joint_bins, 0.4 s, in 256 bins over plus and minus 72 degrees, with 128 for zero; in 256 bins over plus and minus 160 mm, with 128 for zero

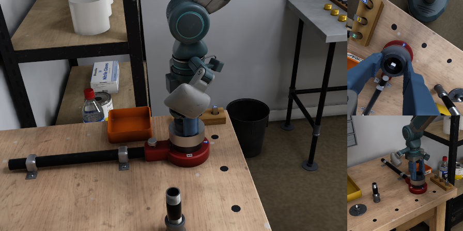R joints 14 42 91 0 46 -12, 620 -142 93, 1 0 -100, 2 100 0, 53. Torso joints 249. Camera 862 514 594, -25 -79 -55, -94 33 -5

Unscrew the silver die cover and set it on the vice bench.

131 125 134 128 125 35 122 128
